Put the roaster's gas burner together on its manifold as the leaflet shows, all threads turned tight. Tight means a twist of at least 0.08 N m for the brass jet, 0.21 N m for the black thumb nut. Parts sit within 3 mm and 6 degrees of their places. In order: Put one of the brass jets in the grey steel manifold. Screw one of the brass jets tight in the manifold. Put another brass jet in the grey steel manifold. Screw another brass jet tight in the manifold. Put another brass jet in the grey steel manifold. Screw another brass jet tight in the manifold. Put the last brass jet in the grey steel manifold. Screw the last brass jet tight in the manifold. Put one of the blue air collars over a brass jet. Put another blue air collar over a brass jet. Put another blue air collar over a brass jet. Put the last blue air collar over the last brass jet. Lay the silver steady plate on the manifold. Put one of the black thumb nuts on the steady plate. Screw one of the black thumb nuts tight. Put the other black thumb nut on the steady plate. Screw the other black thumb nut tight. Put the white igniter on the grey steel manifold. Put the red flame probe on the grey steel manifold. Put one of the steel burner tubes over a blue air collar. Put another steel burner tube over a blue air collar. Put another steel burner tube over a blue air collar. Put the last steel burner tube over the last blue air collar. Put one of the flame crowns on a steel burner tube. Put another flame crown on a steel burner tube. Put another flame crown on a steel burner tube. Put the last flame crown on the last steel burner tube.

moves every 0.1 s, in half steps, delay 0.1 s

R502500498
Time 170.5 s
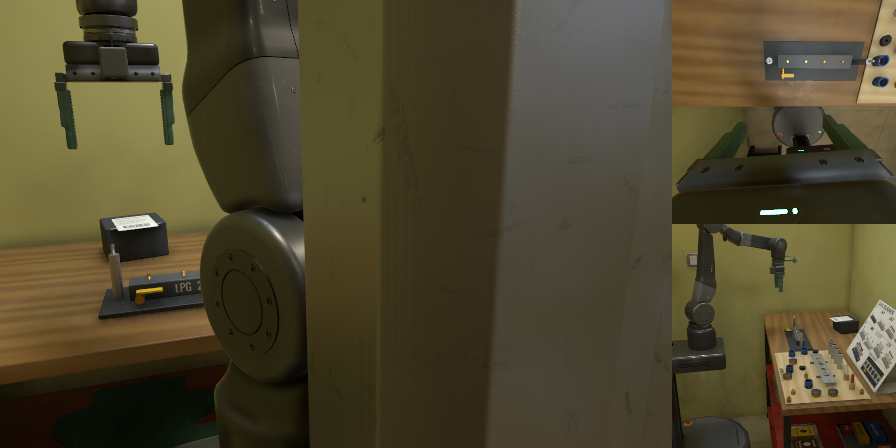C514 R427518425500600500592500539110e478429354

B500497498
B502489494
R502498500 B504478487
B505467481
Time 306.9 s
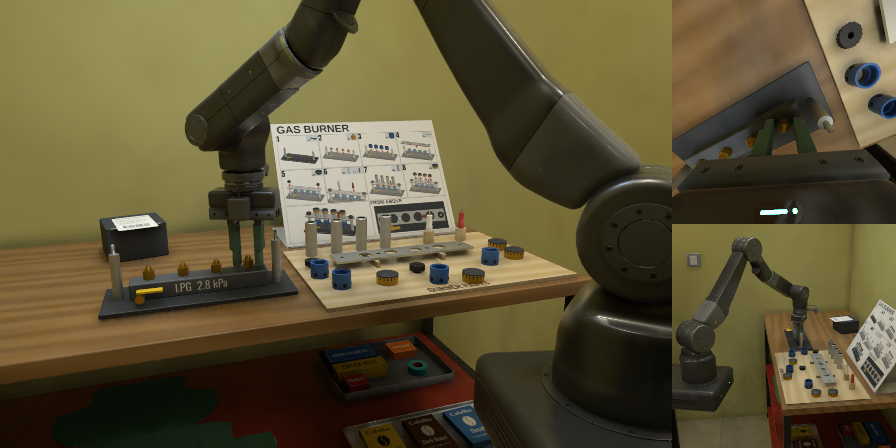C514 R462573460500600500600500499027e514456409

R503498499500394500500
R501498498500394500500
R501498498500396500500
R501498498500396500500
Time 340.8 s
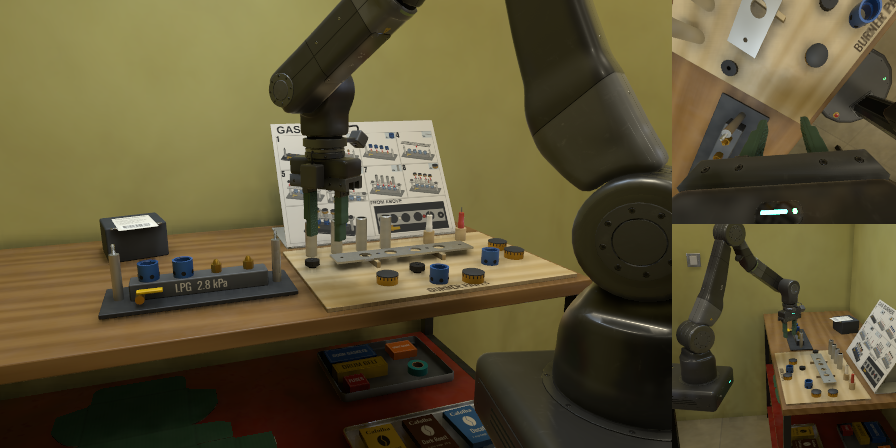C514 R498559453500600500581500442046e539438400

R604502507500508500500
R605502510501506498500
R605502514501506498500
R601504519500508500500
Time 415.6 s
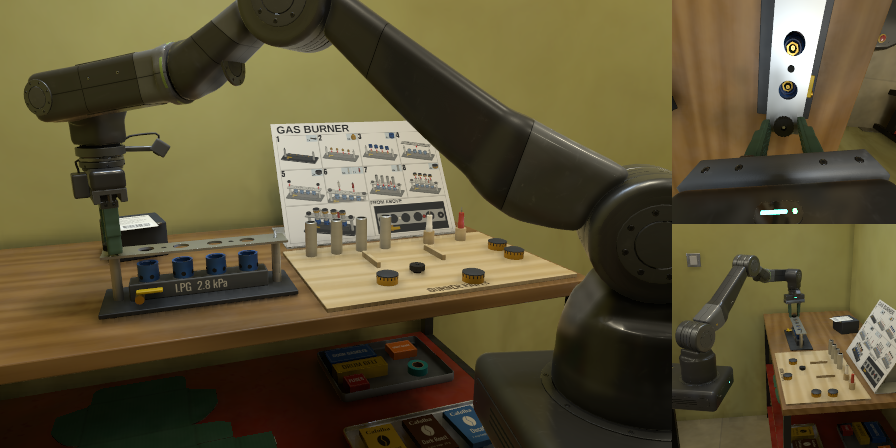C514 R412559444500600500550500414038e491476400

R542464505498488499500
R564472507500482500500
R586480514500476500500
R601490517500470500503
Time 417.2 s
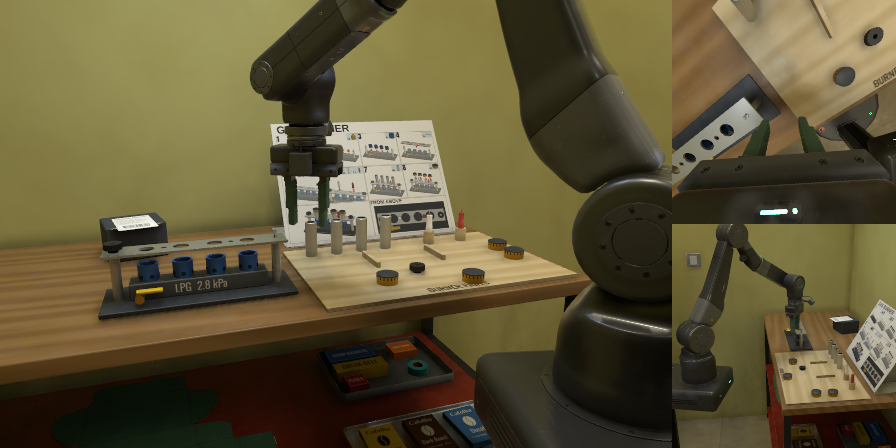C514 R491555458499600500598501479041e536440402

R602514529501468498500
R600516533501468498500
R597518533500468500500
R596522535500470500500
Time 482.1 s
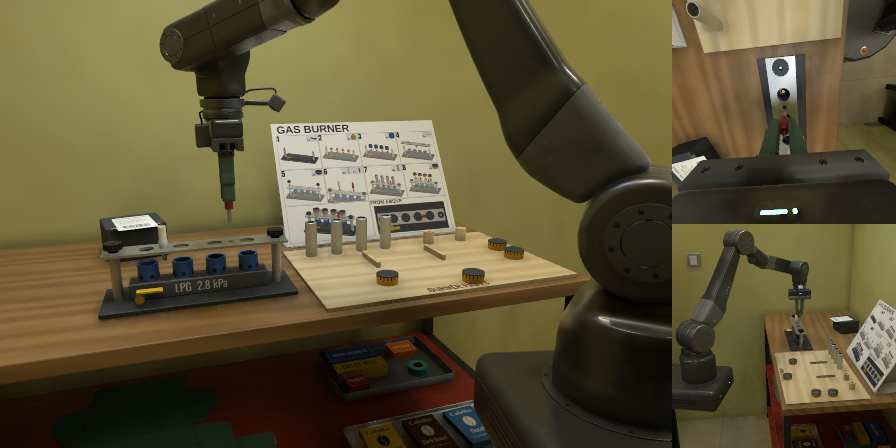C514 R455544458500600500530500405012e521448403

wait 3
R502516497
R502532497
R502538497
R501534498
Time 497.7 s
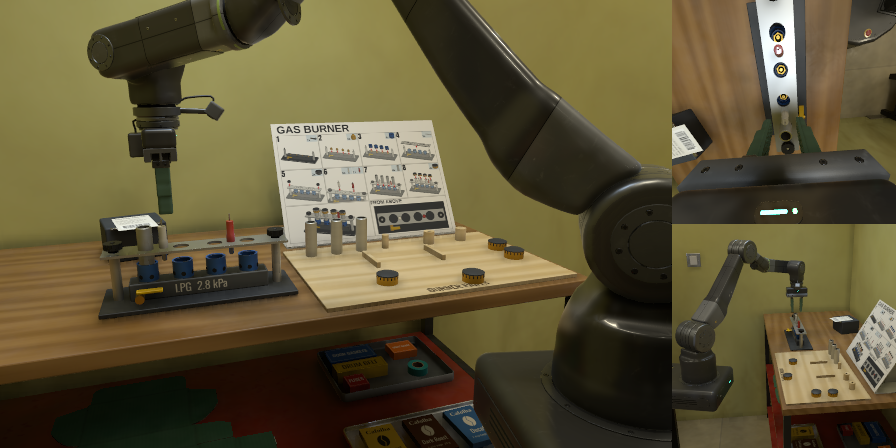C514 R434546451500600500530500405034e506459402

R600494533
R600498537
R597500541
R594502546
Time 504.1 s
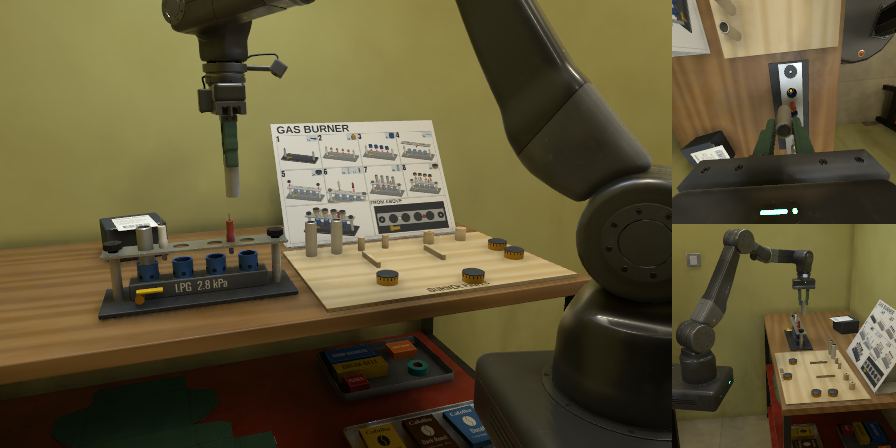C514 R451529460500600500530500405023e519449402

R439506459
R457518470
R477524483
R491524492
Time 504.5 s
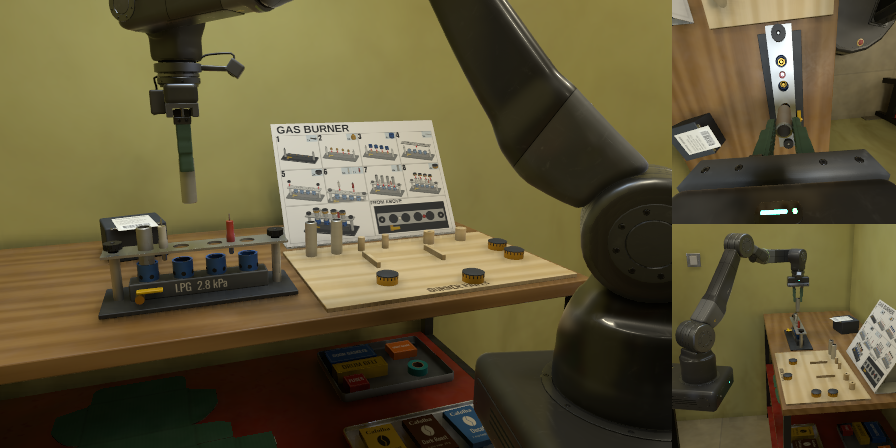C514 R439531453500600500530500405023e514452401

R499514497
hold
hold
hold
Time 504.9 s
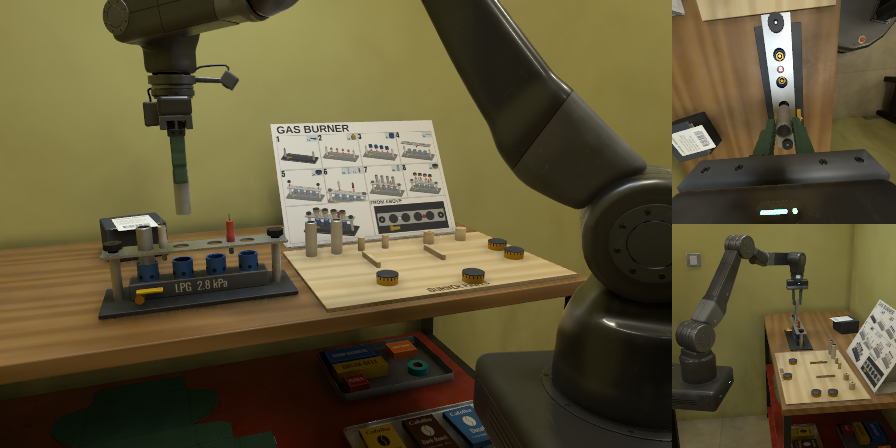C514 R438535452500600500530500405023e512454401

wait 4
R498516499
R495536497
R490546496
R492544497
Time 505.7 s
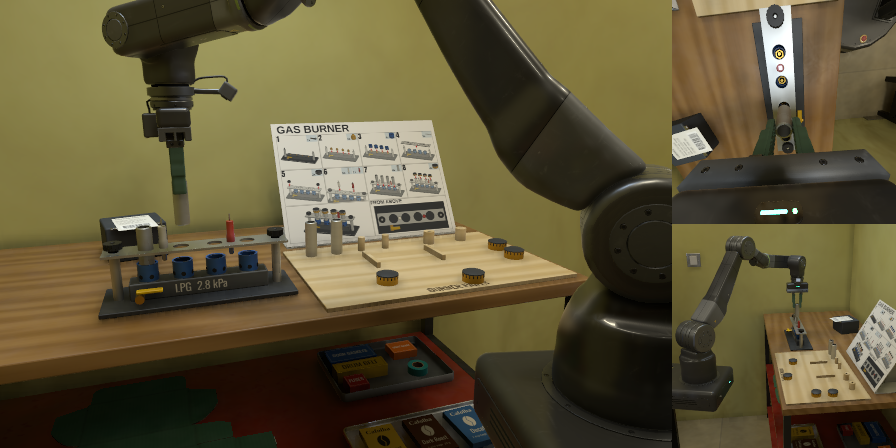C514 R437540452500600500530500405023e511455401

R497538498
R499532497
R502524497
R503520499
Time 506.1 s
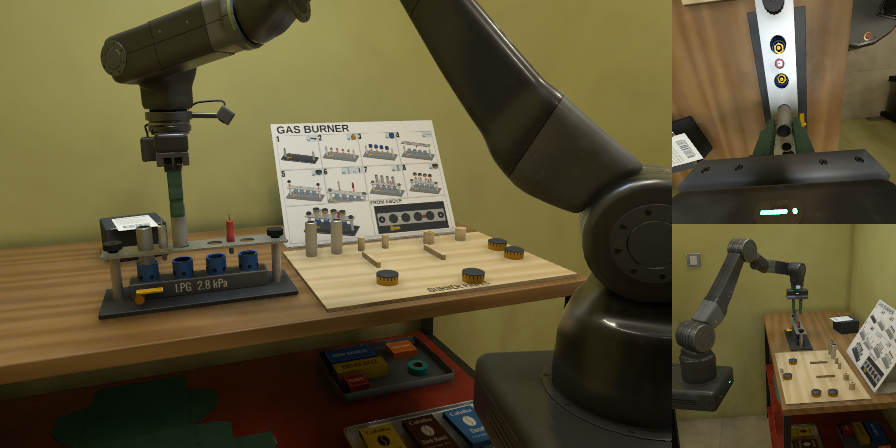C514 R436550451500600500530500405023e507458402

R503518499
R503518499
R501516498
R501514498
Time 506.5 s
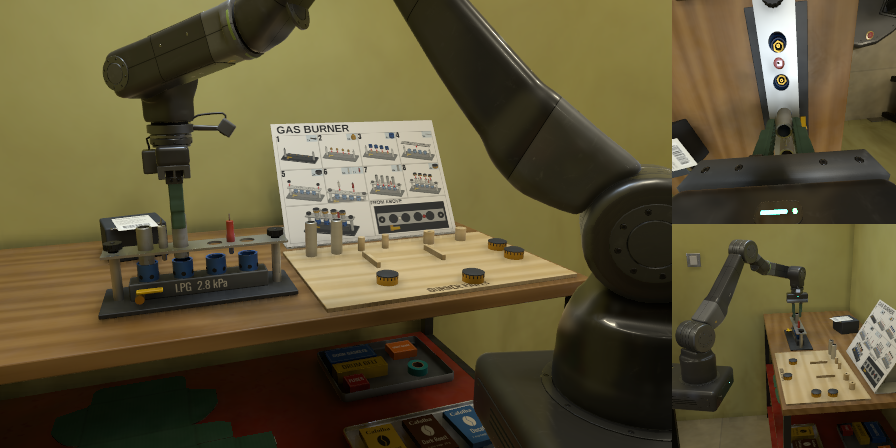C514 R436554451500600500530500405023e507459403

R501510498
R503506499497500501500
R503504499496500500500
R503504499
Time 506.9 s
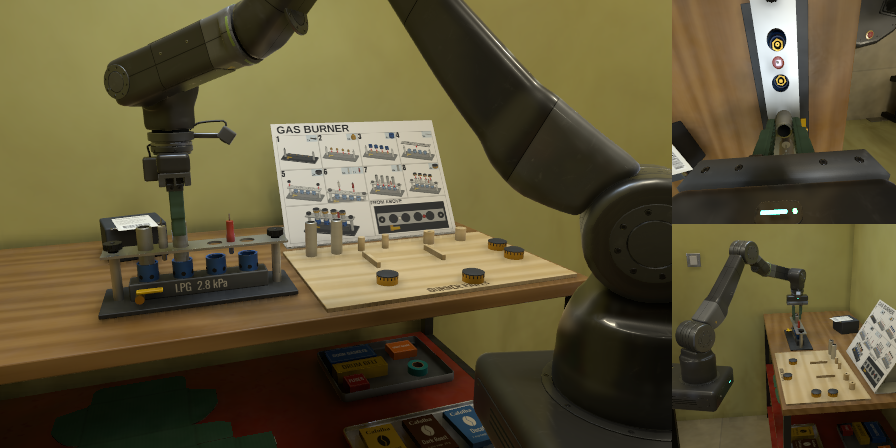C514 R436556451500600498530498405023e505461404

R502506497
R502506497
R503502499502500501500
R502502501504500500500
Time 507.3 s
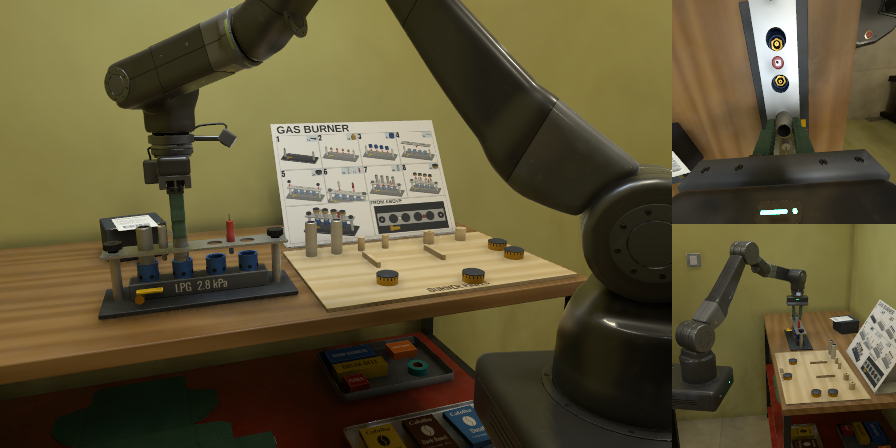C514 R436557451500600498530498405023e505461404

R502502501506500502500
R502502501506500502500
hold
R501502498498500499500
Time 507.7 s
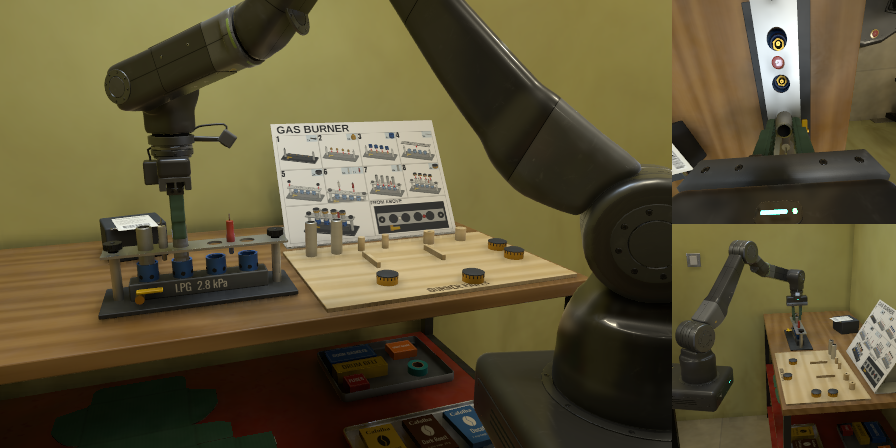C514 R436557451499600501530502405023e506460403

hold
hold
hold
R503498499
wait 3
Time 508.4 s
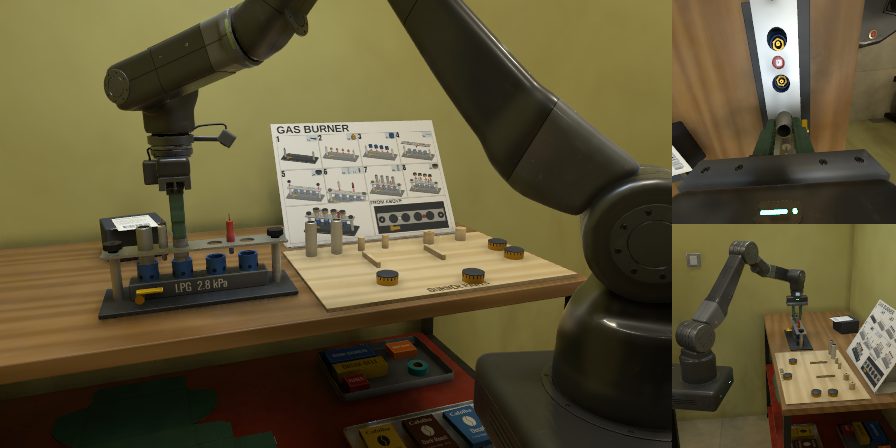C514 R436557451500600500530500405023e505460403

R501498498500500500511
hold
hold
hold
hold
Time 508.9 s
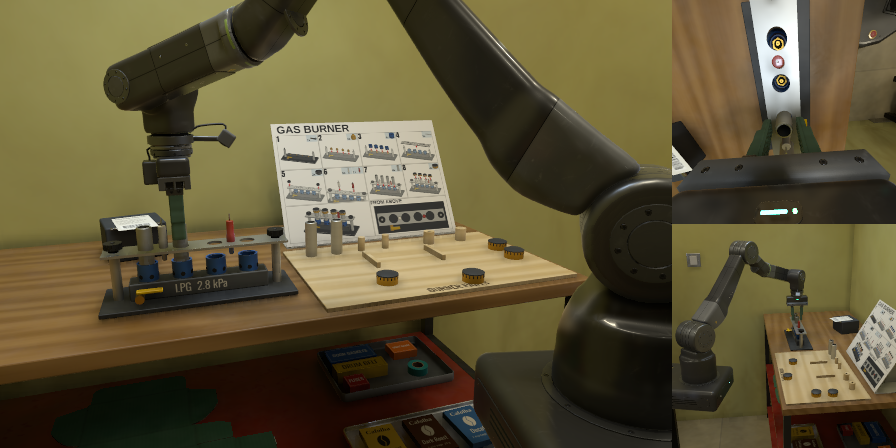C514 R435557451500600500530500405034e505460403

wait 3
R504480500
R510462504
R521454508
R535454515
R556464528498500499500
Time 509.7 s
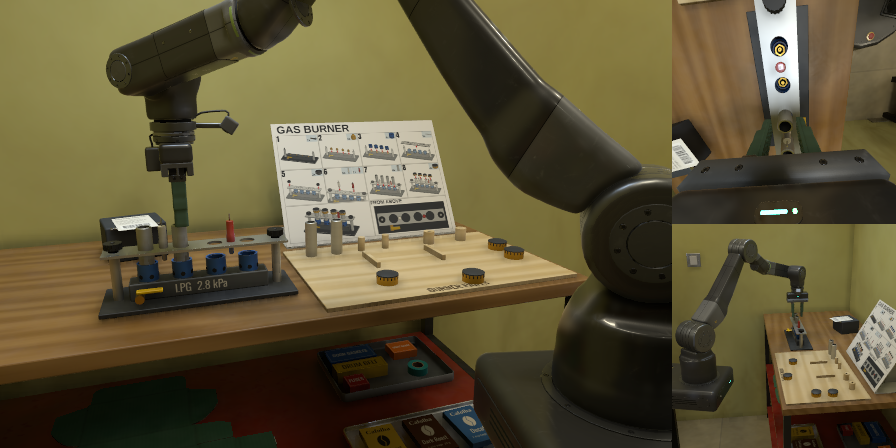C514 R438550453500600500530501405034e510456403

R572474539498500499503
R583488545
R588496549
R586502555
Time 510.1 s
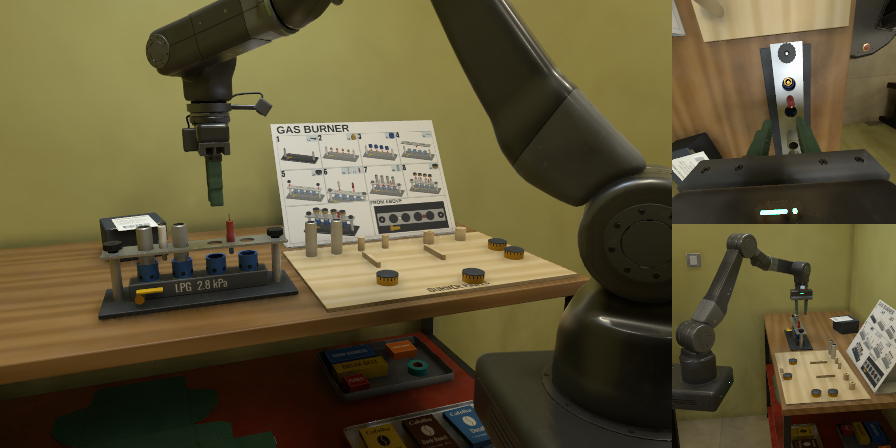C514 R452545460500600500530500405034e517451405

R583504560
R579506562
R577506565
R572508569
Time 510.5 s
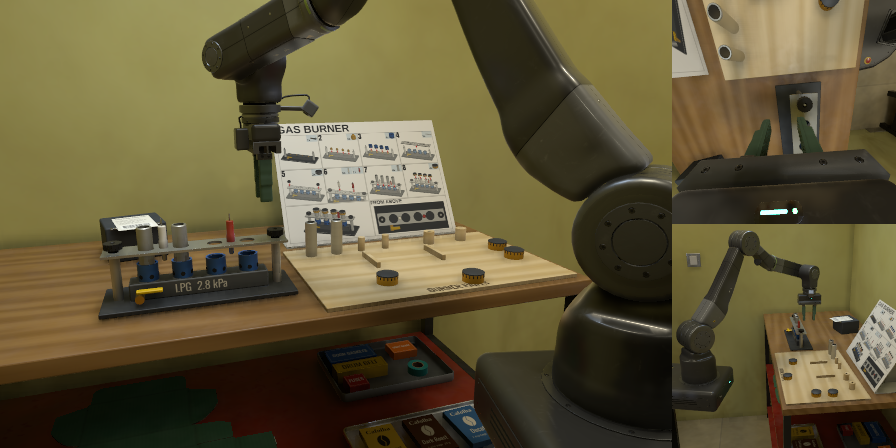C514 R472547475500600499530499405037e527448413

R571510571
R568512572
R566514571
R562518566
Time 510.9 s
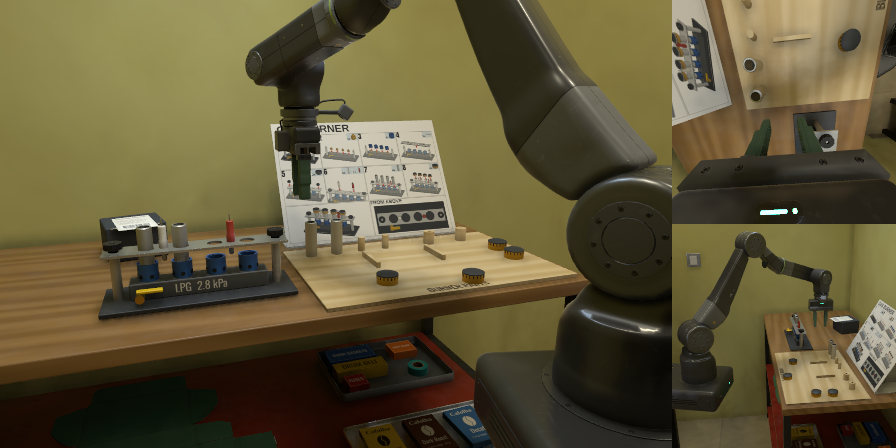C514 R487549492500600499530499405037e532451422

R557522560
R545530548
R534536536
R520534520
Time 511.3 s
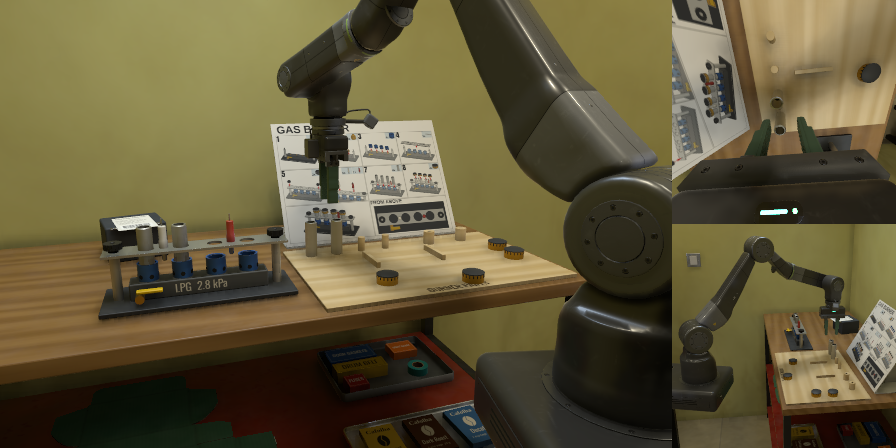C514 R498556504500600499530499405037e534455430

R510526506
R503514499
R501502498
hold
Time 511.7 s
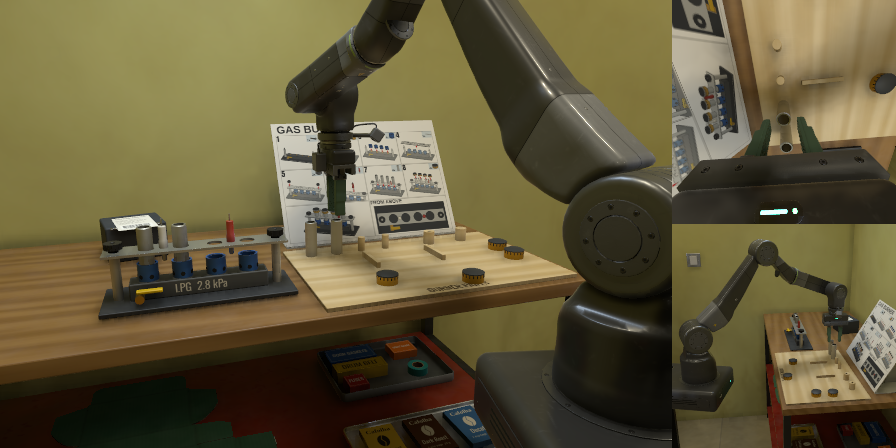C514 R500561506500600499530499405037e533457432

hold
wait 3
R501518498
R501536498
R501538498
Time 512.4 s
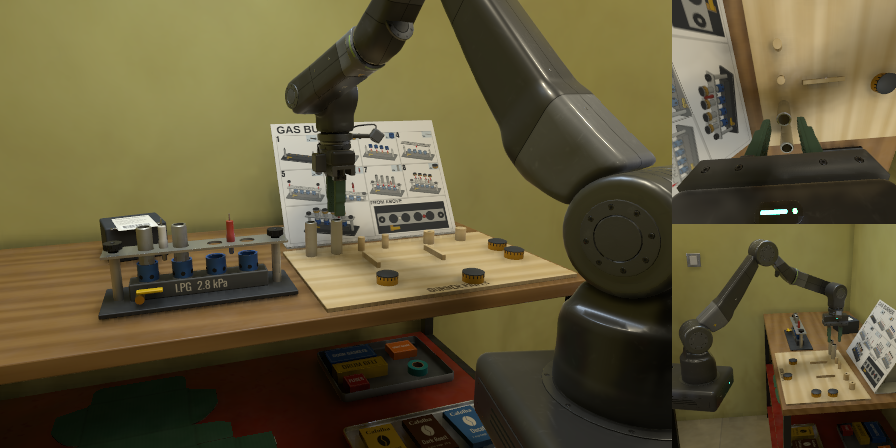C514 R500562506500600500530500405037e533457433

R503528499
R504514498
hold
R501498498
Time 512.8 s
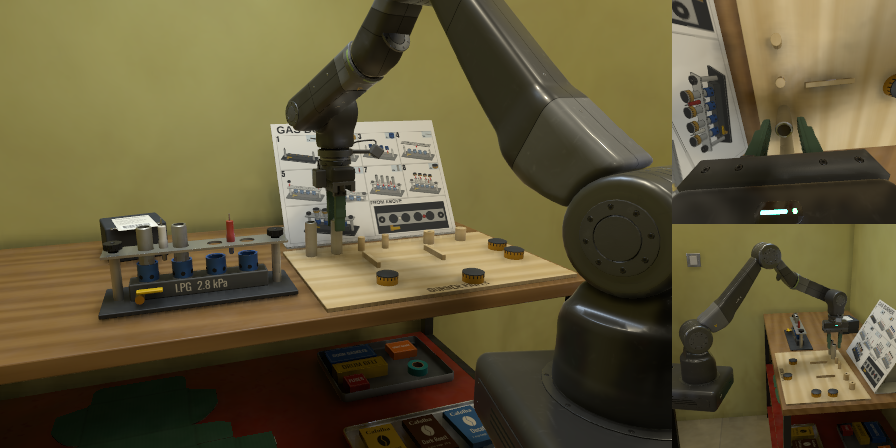C514 R500569506500600500530499405037e531460435

R501498498502500501463
hold
hold
hold
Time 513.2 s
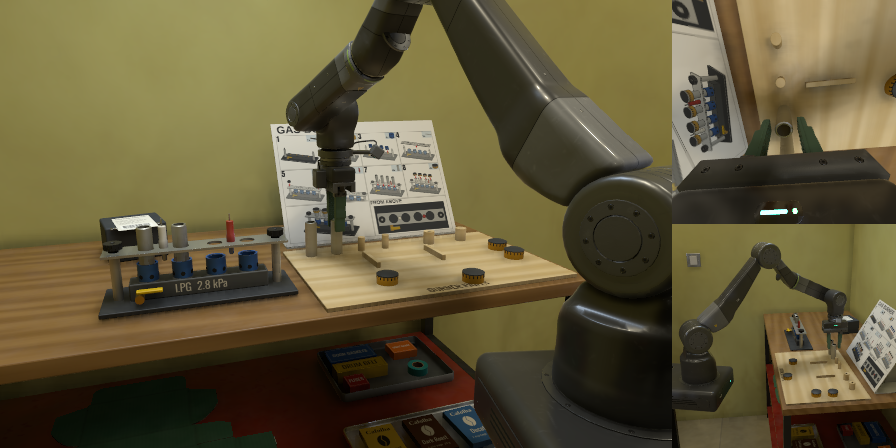C514 R500569506500600500530500405037e531460434

hold
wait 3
R501478498
R501458498
R501446498
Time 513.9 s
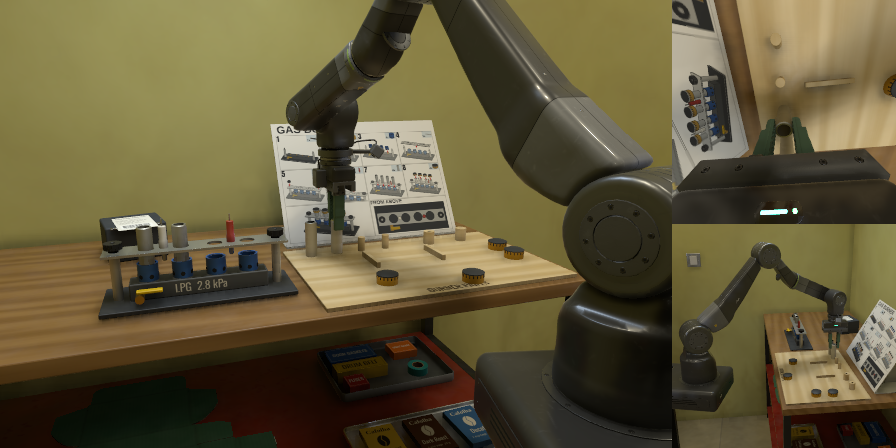C514 R500567506500600500530500405023e532459434

R502444497
R498448492
R493454481
R478456460
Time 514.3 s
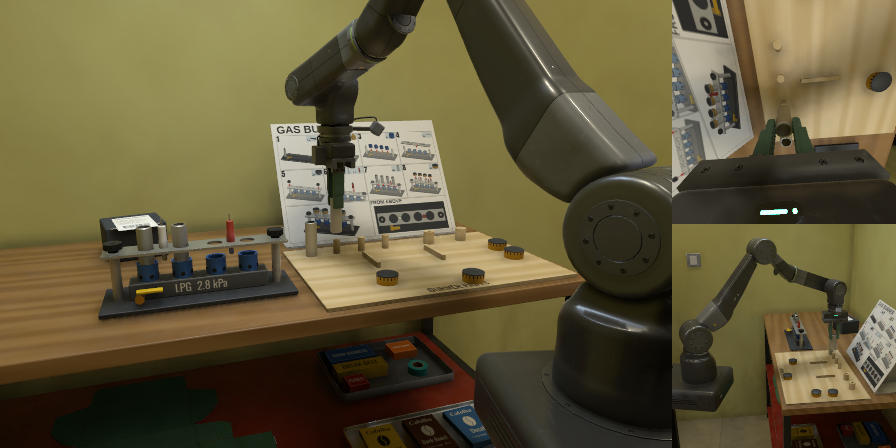C514 R499556505500600500530500405023e534455430

R466454438
R457452423
R450454418
R440456419497500501500
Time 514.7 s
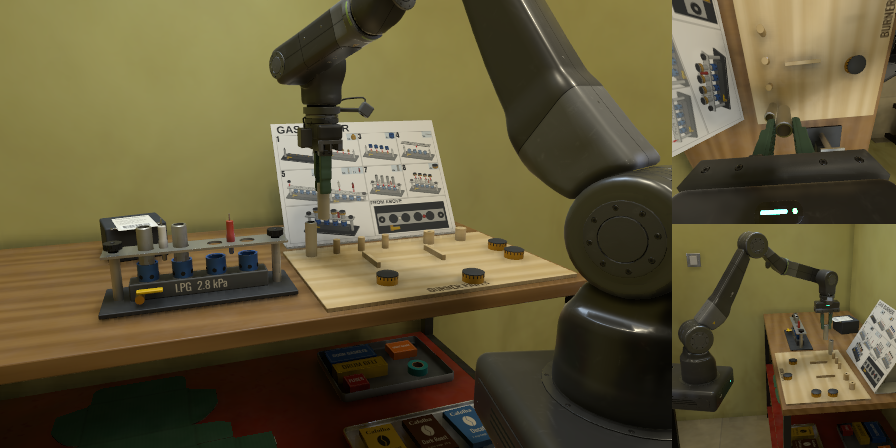C514 R492546493500600501530501405023e534448420

R434460420
R430462427
R426462429
R421464433
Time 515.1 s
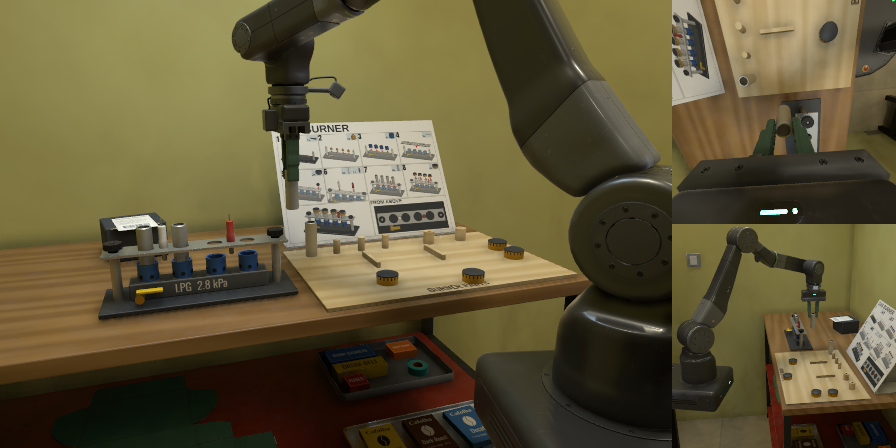C514 R478538476500600500530500405023e532445410

R419466437
R420474442
R426484446
R441500455
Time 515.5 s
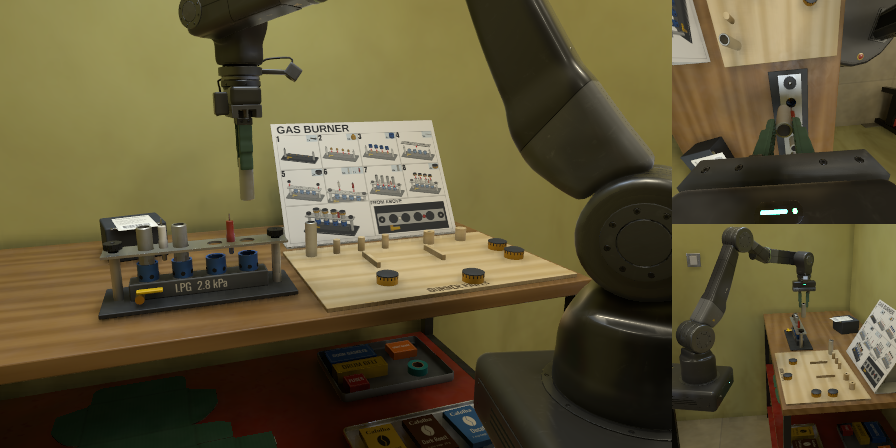C514 R460531463500600500530500405023e525445403

R458512469
R479520482
R491524492
R499514497
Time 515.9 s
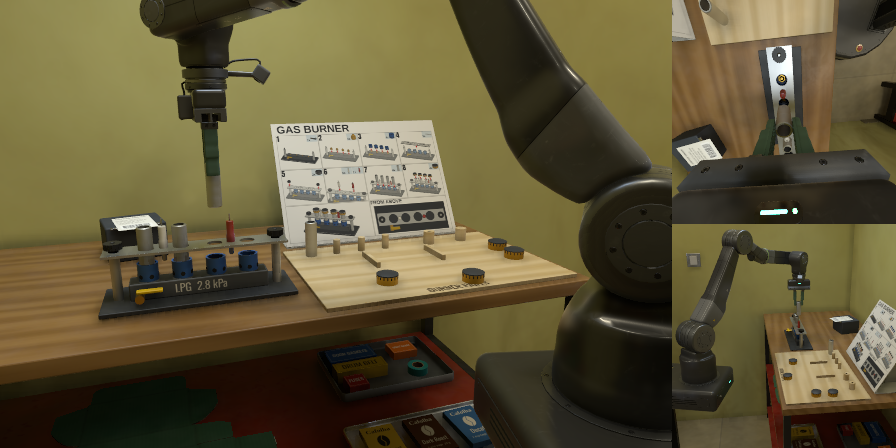C514 R449533455500600499530499405023e520448401

hold
hold
hold
hold
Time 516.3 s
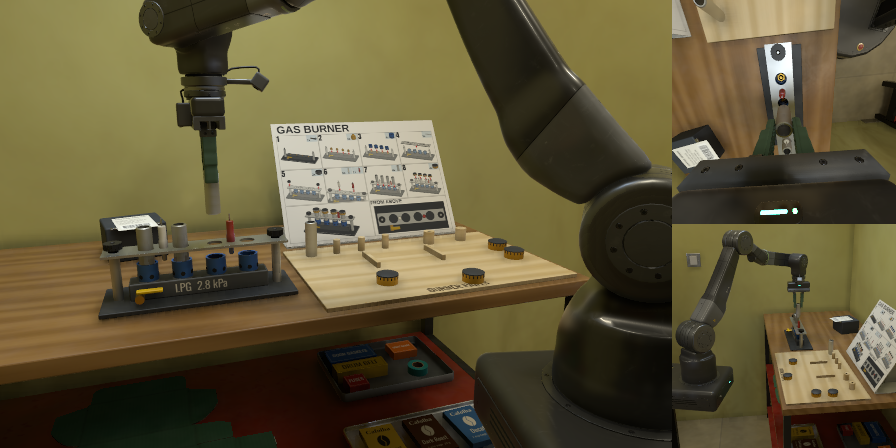C514 R449536455500600499530499405023e519449401

hold
R503498499
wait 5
R501516498
R501534498
R500544500
R500544500502500501500
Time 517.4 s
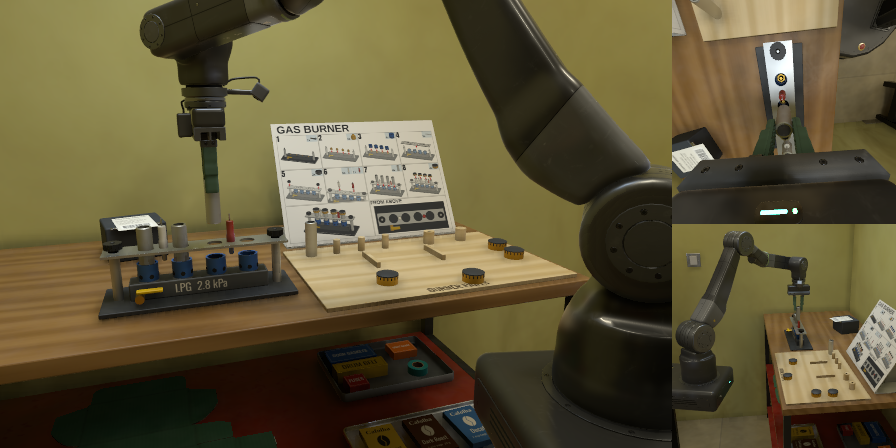C514 R449541455500600499530499405023e518450402

R501538498
R501528498
R501522498
R501518498
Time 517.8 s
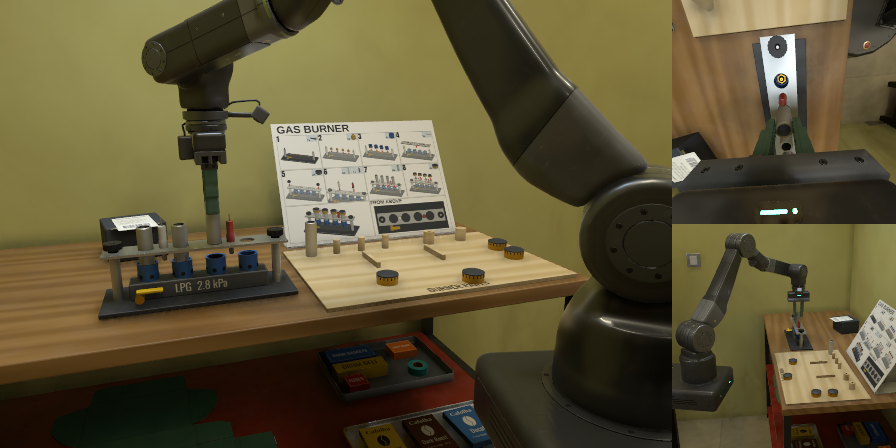C514 R449549455500600500530500405023e516452403

R501518498
R503518499
R503514499
R503512499
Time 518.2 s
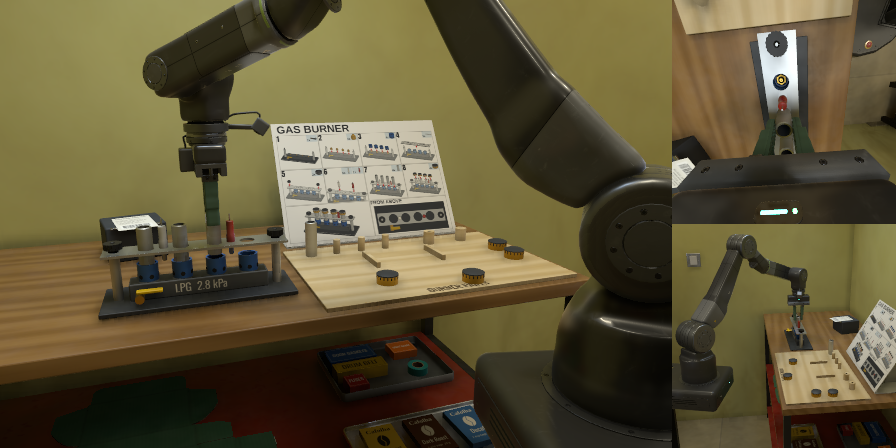C514 R448554455500600500530500405023e514453404

R504510498498500499500
R502508497497500498500
R501506498496500500500
R501506498
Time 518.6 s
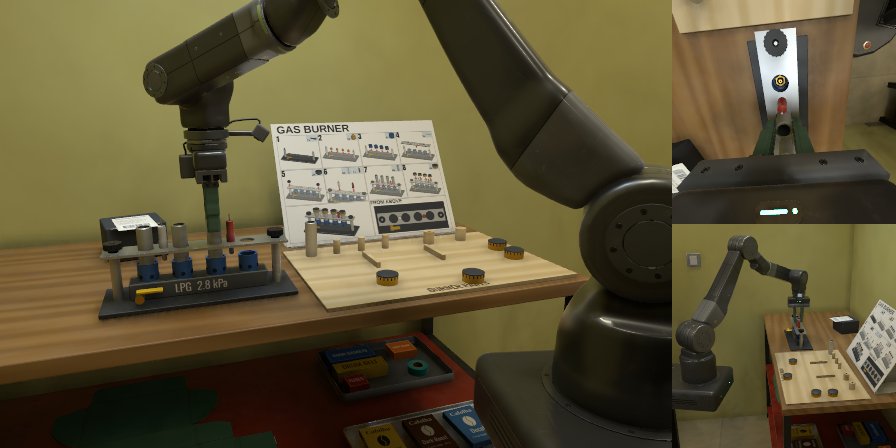C514 R448556455501600498530498405023e513454405

R504504498
R504504498
R501502498503500499500
R501502498504500500500
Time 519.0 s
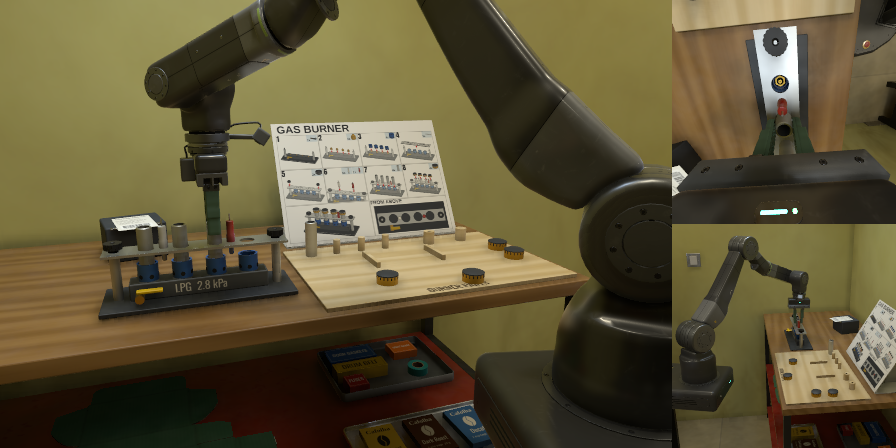C514 R449557455500600498530498405023e513455405

R503502499506500502500
R502502501505500503500
R502502501502500501500
R503502499498500499500
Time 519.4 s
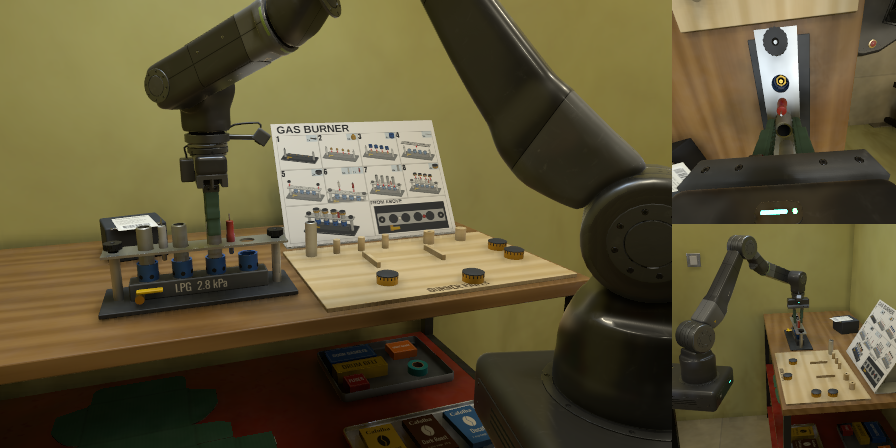C514 R449557455499600501530501405023e513454404

hold
hold
R503498499
hold
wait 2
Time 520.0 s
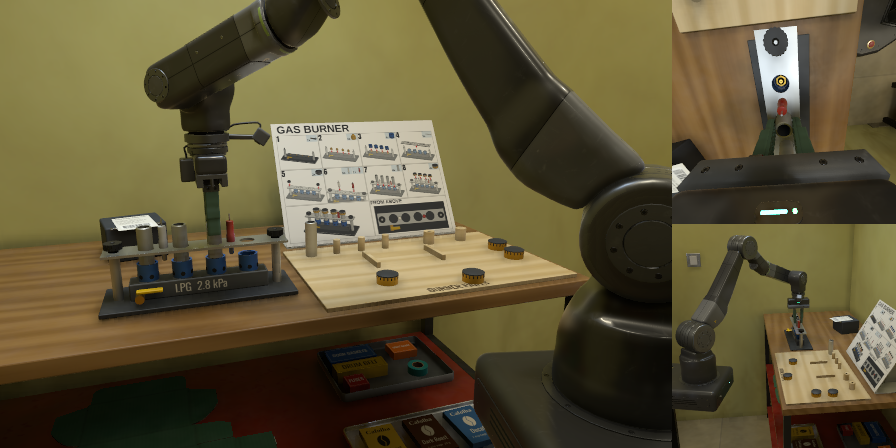C514 R449557455500600500530500405023e513454404

R501498498502500501511
hold
R501498498500500500500
R503498499
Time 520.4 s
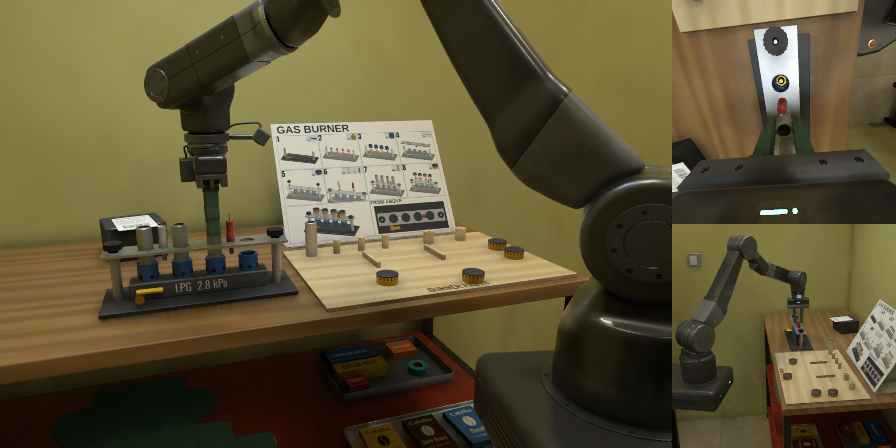C514 R448557455499600501530501405023e513454404

hold
hold
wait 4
R504484500498500499500
R511468502
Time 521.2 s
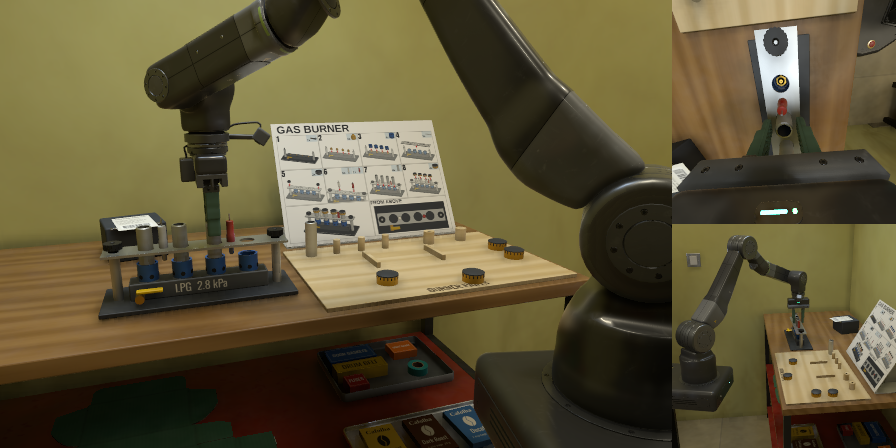C514 R449557455500600500530500405034e513454404

R525466509497500501500
R540472516497500501503
R553482529500500500500
R562494540
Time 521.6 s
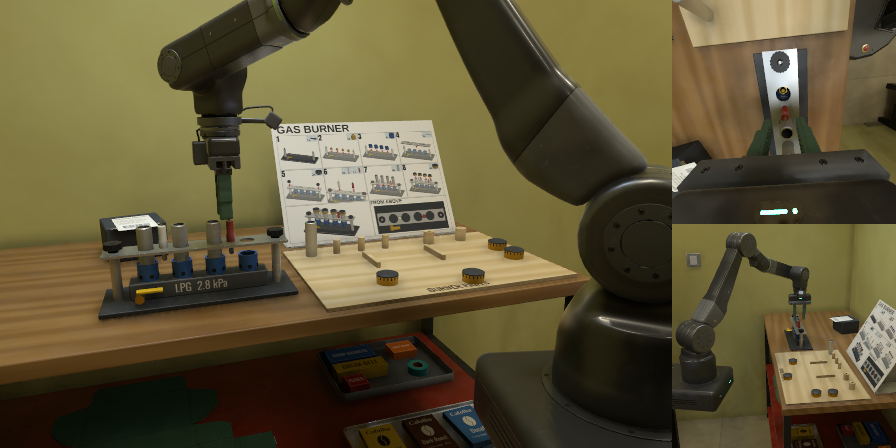C514 R455550458500600499530499405034e517451405

R567500555
R566502568
R561502579
R556502583
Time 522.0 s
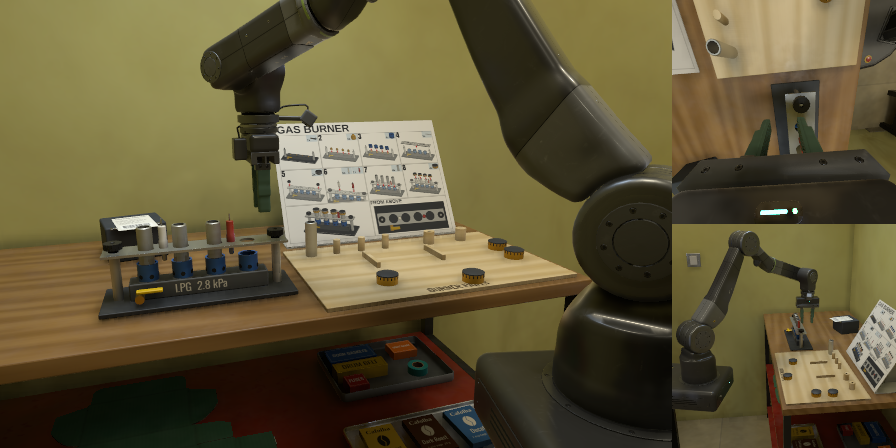C514 R469550472500600499530499405037e524449410

R552504583
R550506582
R549510576
R544516568
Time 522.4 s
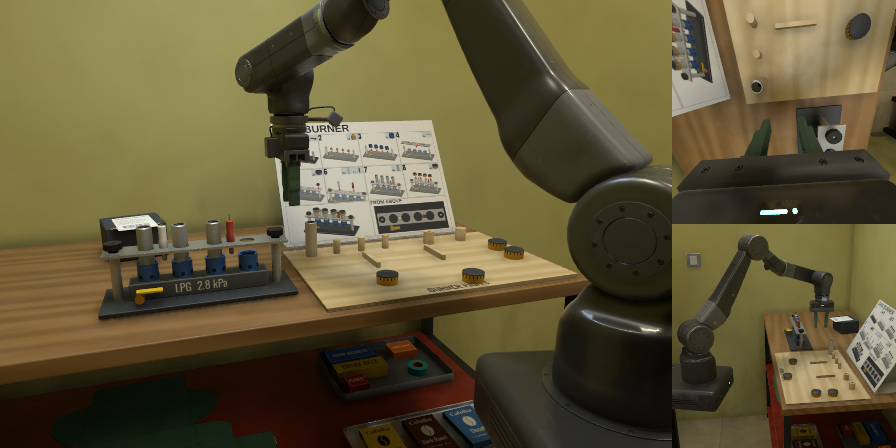C514 R480552490500600499530499405037e527453420

R534524555
R525530539
R513530520
R506526506
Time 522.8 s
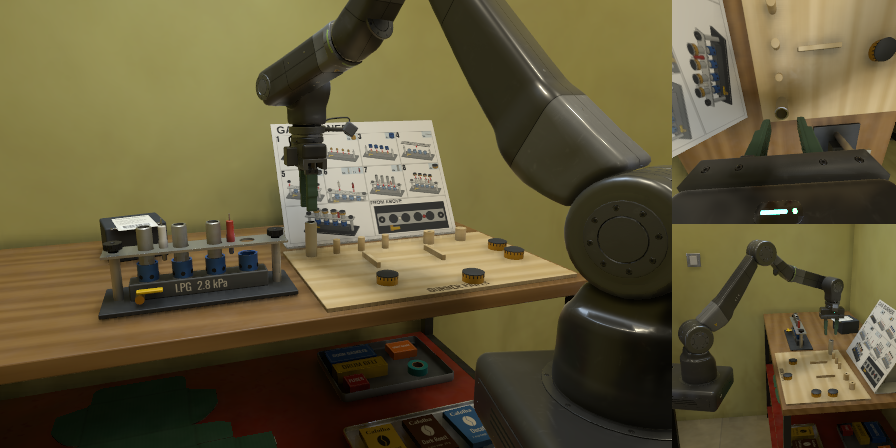C514 R486558501500600499530499405037e527458429

R504514498
hold
hold
R501498498
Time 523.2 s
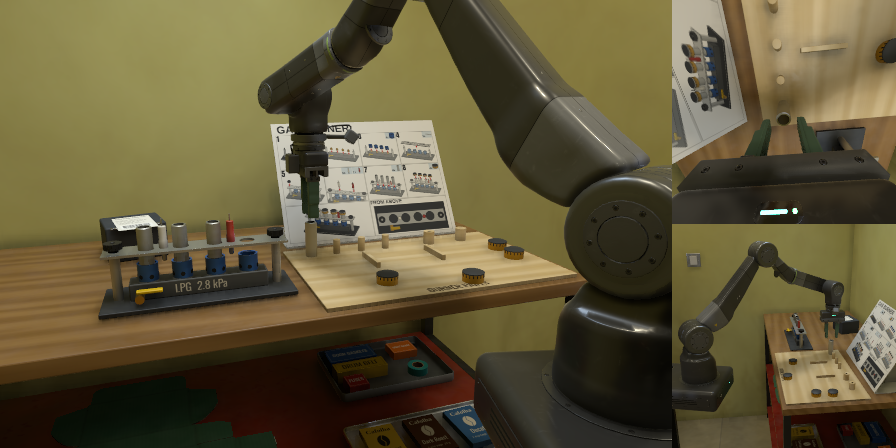C514 R487561502500600499530499405037e527459430

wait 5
R503516499
R503534499
R503538499
R501528498
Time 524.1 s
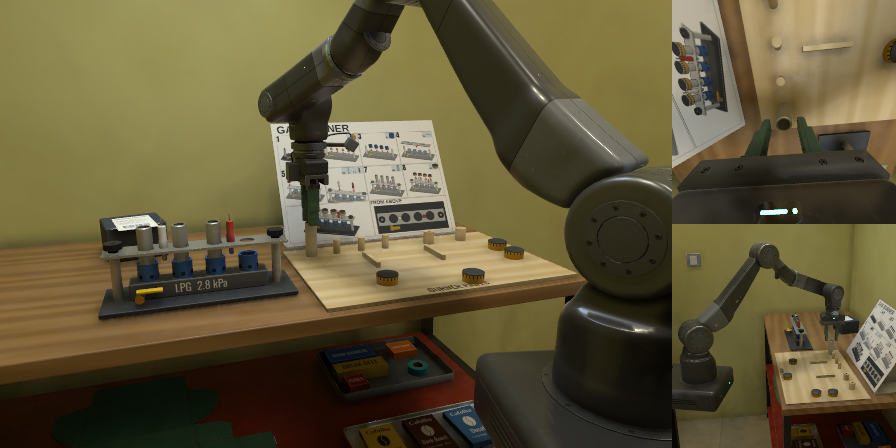C514 R487567502500600499530499405037e525461432

R502514497
hold
hold
R501498498500500500463
hold
